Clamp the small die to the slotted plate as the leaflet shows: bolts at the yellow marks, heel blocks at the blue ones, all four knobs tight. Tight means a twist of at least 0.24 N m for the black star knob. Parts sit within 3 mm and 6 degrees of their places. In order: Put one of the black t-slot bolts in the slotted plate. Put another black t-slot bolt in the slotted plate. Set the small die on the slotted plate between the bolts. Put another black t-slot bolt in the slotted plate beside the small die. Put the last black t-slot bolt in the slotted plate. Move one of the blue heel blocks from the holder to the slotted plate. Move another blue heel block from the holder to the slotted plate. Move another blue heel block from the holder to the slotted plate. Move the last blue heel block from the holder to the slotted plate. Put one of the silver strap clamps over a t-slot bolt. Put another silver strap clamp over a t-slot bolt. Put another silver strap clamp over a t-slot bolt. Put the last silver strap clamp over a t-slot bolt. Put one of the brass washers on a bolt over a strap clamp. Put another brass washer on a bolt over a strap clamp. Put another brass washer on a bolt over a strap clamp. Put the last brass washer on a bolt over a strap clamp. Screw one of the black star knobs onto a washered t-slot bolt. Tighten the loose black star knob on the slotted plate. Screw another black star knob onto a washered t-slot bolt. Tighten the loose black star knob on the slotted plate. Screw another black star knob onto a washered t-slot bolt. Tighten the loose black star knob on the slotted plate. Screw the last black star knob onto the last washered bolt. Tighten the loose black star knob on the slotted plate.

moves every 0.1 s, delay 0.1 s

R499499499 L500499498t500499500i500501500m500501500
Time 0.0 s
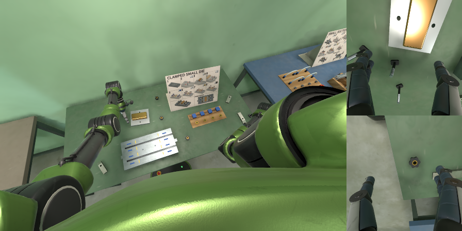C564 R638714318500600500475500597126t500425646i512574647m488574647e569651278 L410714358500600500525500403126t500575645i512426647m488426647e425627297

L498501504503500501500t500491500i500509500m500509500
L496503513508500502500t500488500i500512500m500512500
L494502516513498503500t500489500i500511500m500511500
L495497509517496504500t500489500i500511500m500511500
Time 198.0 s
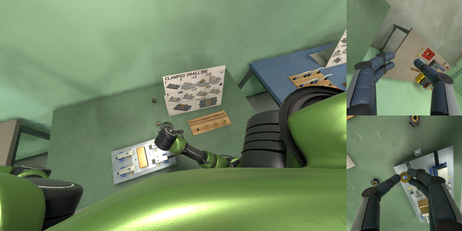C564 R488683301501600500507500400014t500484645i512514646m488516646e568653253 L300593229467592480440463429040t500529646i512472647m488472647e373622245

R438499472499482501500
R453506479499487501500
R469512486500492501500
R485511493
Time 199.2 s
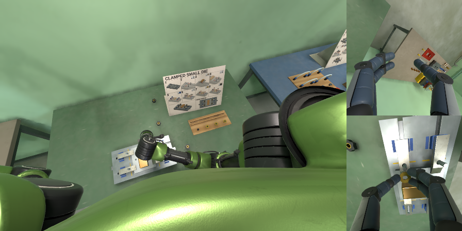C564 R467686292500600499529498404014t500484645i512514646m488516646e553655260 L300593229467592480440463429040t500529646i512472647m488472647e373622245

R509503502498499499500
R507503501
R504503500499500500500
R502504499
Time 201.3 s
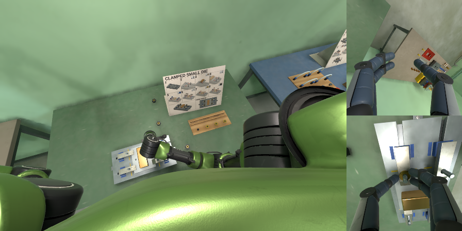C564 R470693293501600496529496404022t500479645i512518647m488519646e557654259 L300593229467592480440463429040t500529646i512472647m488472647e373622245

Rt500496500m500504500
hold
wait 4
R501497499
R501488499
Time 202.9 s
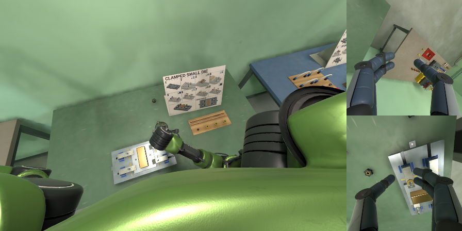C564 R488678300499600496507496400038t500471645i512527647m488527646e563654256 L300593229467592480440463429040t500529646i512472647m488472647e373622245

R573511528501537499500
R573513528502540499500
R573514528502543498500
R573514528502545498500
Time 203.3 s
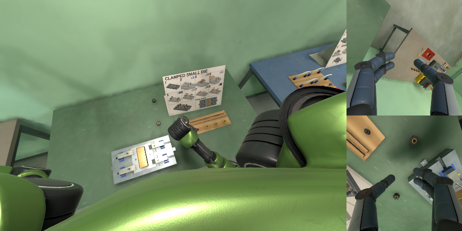C564 R513682310498600497462496408038t500471645i512527647m488527646e571651244 L300593229467592480440463429040t500529646i512472647m488472647e372622245

R573514528502545498500
R573515528502544498500
R572516528501541498500
R569520527501537498500
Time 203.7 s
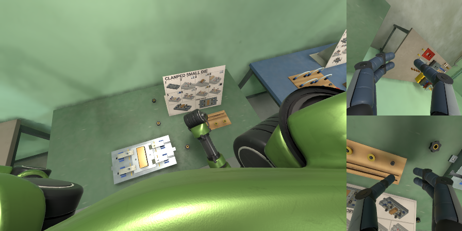C564 R538687320498600499420498440038t500471645i512527647m488527646e564650235 L300593229467592480440463429040t500529646i512472647m488472647e372622245

R564523524501532498500
R548525518501523498500
R532524512500515498500
R516517505500507498500
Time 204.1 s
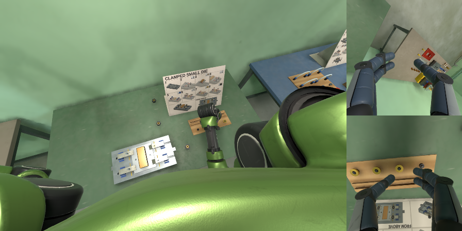C564 R559695328498600500404498472038t500471645i512527647m488527646e553652238 L300593229467592480440463429040t500529646i512472647m488472647e373622245

hold
R502502500
hold
hold
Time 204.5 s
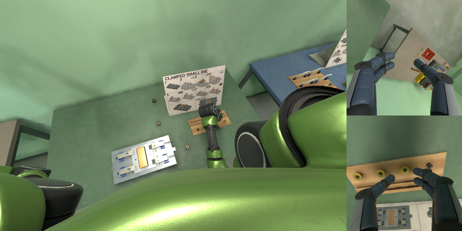C564 R561698329500600500403500476038t500471645i512527647m488527646e552652240 L300593229467592480440463429040t500529646i512472647m488472647e372622245

hold
hold
R501511500
R501522500t500503500i500497500m500496500
R501528500t500502500m500499500
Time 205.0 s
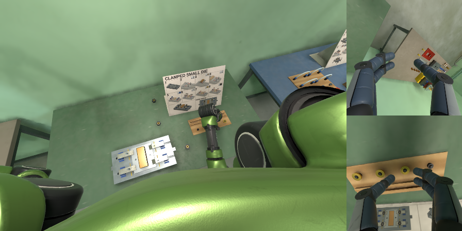C564 R561700329500600500403500476038t500471645i512527647m488527646e552652240 L300593229467592480440463429040t500529646i512472647m488472647e373622245

R501525500t500506499i500495499m500496499
R501516500t500501500i500499500m500499500
R501508499t500504499i500496499m500496499
Rt500500501i500501500m500499501
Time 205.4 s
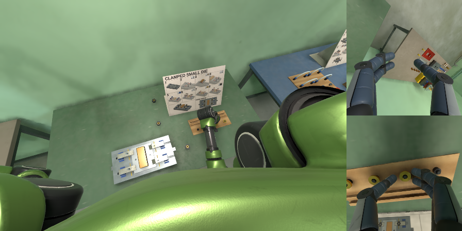C564 R561708330500600500403500476031t500475645i512523646m488524646e552652240 L300593229467592480440463429040t500529646i512472647m488472647e373622245

Rt500502500i500498500m500499500
Rt500501501i500498501m500499501
Rt500504500i500496500m500496500
Ri500495500
Rt500504500i500495500m500495500
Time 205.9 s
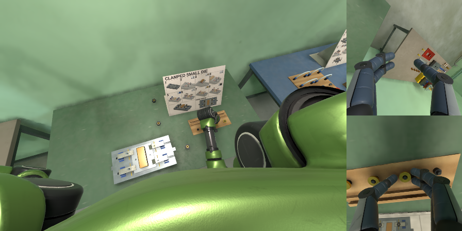C564 R561708329500600500403500476027t500477645i512521647m488522646e552652239 L300593229467592480440463429040t500529646i512472647m488472647e373622245

Rt500504500i500495500m500496500
Rt500504500i500495500m500496500
Rt500499500i500499500m500495500
Rt500499500m500498500
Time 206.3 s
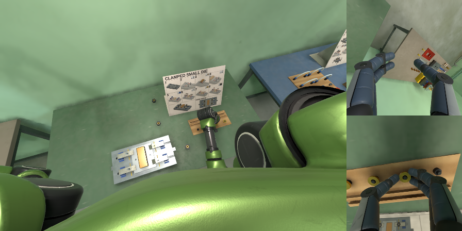C564 R561708329500600500403500476018t500481645i512517647m488517646e552652239 L300593229467592480440463429040t500529646i512472647m488472647e373622245

Rt500504498i500496498m500498499
Rt500510497i500494498m500497498
Ri500494498
Rt500508498m500496499
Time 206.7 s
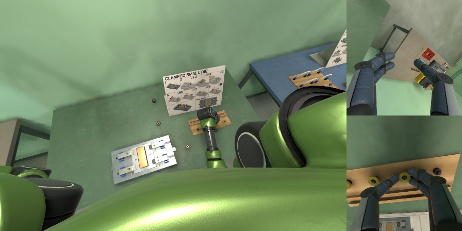C564 R561708329500600500403500476017t500482645i512516646m488516646e552652239 L300593229467592480440463429040t500529646i512472647m488472647e373622245

Rt500506498i500494498m500494498
Ri500493498
hold
Rt500506498
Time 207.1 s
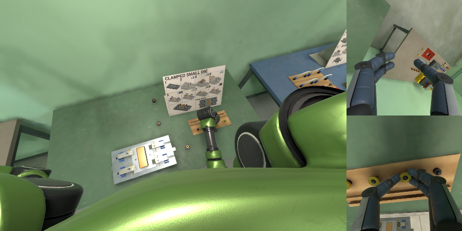C564 R561708329500600500403500476016t500483645i512516646m488517646e552652239 L300593229467592480440463429040t500529646i512472647m488472647e373622245

hold
R502498499t500507498m500493498
R502489499
R500478499
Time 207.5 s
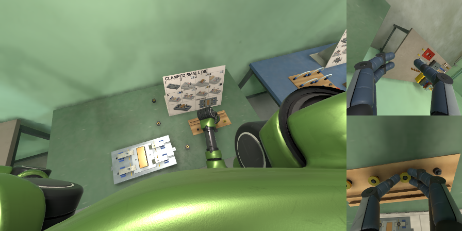C564 R561708329500600500403500476015t500483645i512515646m488516646e552652239 L300593229467592480440463429040t500529646i512472647m488472647e373622245

R495467496500498500500t500508497
R487462492500495500500
R470464482500488500500
R455470473500481500500t500509497i500492497m500493498
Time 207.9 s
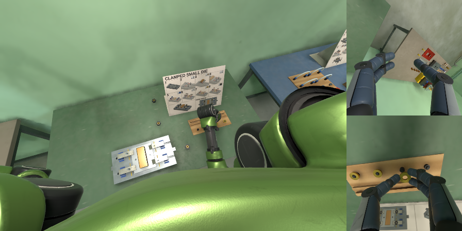C564 R558696328500600500404500473015t500483645i512515647m488516646e553652238 L300593229467592480440463429040t500529646i512472647m488472647e372622245

R444478466500474501500
R439484464500470501500
R437489464499467501500m500492497
R437492464499465501500
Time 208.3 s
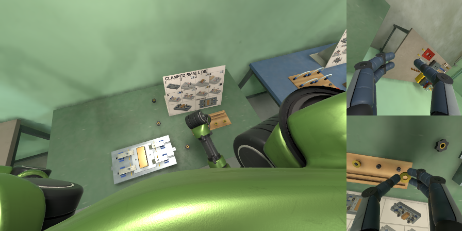C564 R538688317501600501417501444015t500484645i512515646m488516646e564650233 L300593229467592480440463429040t500529646i512472647m488472647e373622245

R437494464499464501500
R436494463499463501500
R435494463499464501500
R435494463499466501500
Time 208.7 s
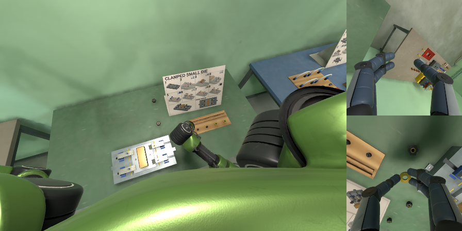C564 R515686304501600501448501414014t500484645i512515646m488516646e576649242 L300593229467592480440463429040t500529646i512472647m488472647e372622245

R436494462499469501500
R435494462499472501500
R435494463499475501500
R435494463499477501500
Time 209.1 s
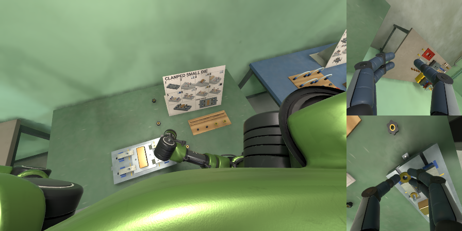C564 R492684291501600501483501401014t500484645i512515646m488516646e572652255 L300593229467592480440463429040t500529646i512472647m488472647e373622245

R436494463499480501500
R436493463499482500500
R435493463499484500500
R435493463499486501500
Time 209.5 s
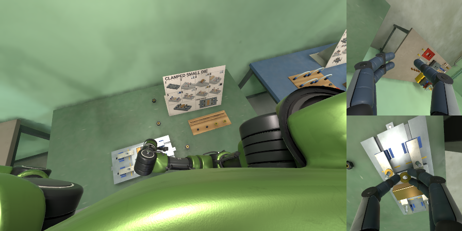C564 R469682279501600501507501400014t500484645i512515646m488516646e554655261 L300593229467592480440463429040t500529646i512472647m488472647e373622245

R435495463499488501500
R436496463500489501500
R439501465500490501500
R445506468500492501500
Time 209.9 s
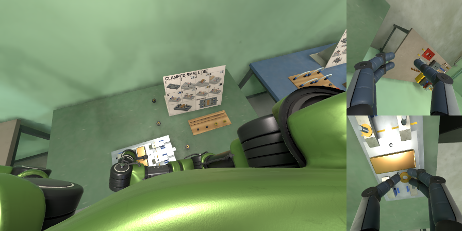C564 R446680266501600501522501403014t500484645i512515646m488516646e533653259 L300593229467592480440463429040t500529646i512472647m488472647e373622245

R459512476499495501500
R474516484499497501500
R488513493
R497507497500499501500
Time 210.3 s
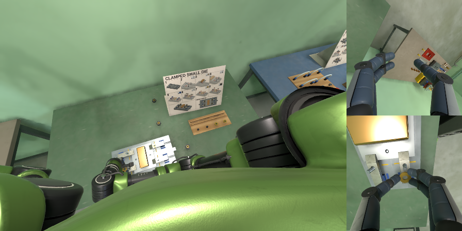C564 R433685258501600501529500404014t500484645i512515646m488516646e520650256 L301593229467592480440463429040t500529646i512472647m488472647e373622245

hold
hold
hold
R503500501499500500500
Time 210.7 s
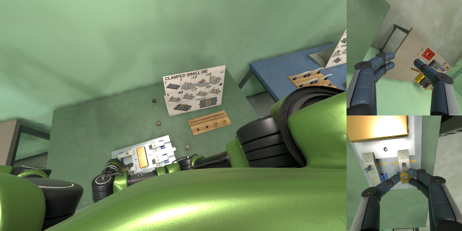C564 R432686258501600501529500404014t500484645i512515646m488516646e520649255 L301593229467592480440463429040t500529646i512472647m488472647e373622245

R507500502498500500500
R509501503497500499500
R510501502497500499500
R509502502
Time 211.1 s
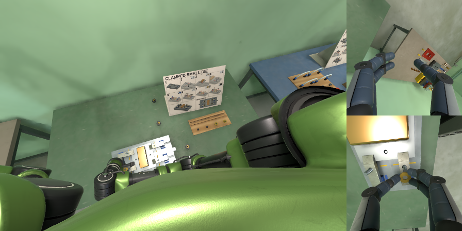C564 R434686259502600498529497404014t500484645i512515646m488516646e522650256 L301593229467592480440463429040t500529646i512472647m488472647e373622245

R507503501498500500500
R504504500499500500500
R502505499
R501506499
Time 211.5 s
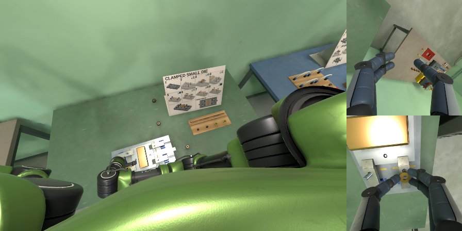C564 R435687259502600496529496404014t500484645i512515646m488516646e523651257 L300593229467592480440463429040t500529646i512472647m488472647e373622245

R502507499
R502508500
R502508500
R502508500
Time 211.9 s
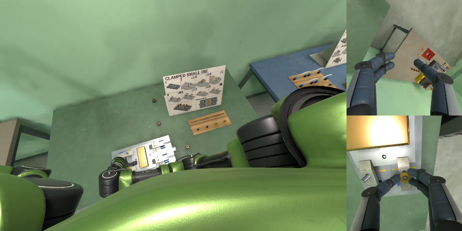C564 R436690259502600496529496404014t500484645i512515646m488516646e524651257 L300593229467592480440463429040t500529646i512472647m488472647e373622245

R502508499
hold
hold
Rt500505498i500495498m500495498
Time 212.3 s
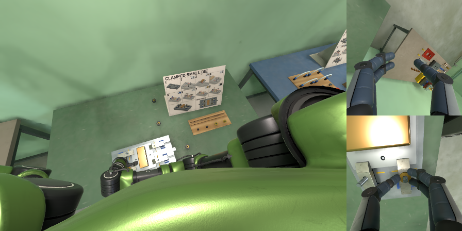C564 R436692259502600496529496404014t500484645i512515646m488516646e524651257 L300593229467592480440463429040t500529646i512472647m488472647e373622245

hold
hold
Rt500503499i500497499m500497499
Rt500501500i500500501m500500501
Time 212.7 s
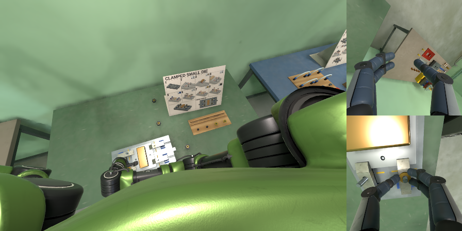C564 R436692259502600496529496404015t500483645i512515646m488516646e524651257 L300593229467592480440463429040t500529646i512472647m488472647e373622245

Rt500499500i500502500m500502500
Rt500498500i500503500m500503500
Rt500496499i500504499m500504499
Rt500493500i500508500m500506500
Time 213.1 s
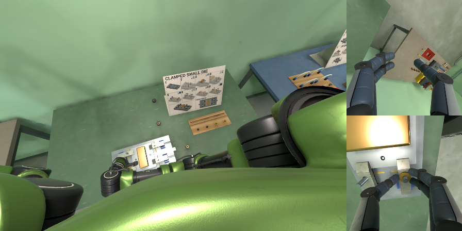C564 R436692259502600496529496404019t500481645i512517647m488518646e524651257 L300593229467592480440463429040t500529646i512472647m488472647e373622245

Rt500494500
Rt500496501
hold
hold
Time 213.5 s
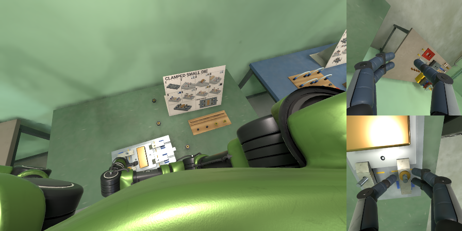C564 R436692259502600496529496404032t500475645i512524647m488523646e524651257 L300593229467592480440463429040t500529646i512472647m488472647e373622245

Rm500501500
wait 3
R501493500
R501483500
R504471501t500497500i500503500m500503500
R508463503500501500500
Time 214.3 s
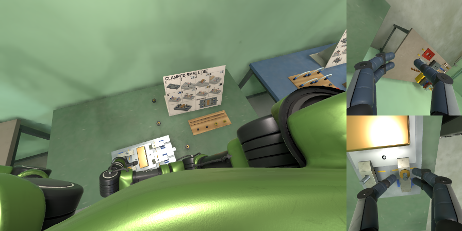C564 R436689259502600496529496404033t500475645i512525647m488524646e524651257 L300593229467592480440463429040t500529646i512472647m488472647e373622245

R521464509500503500500i500502500
R539471519500506500500t500499500
R557482527501508500500
R566492532501511500500
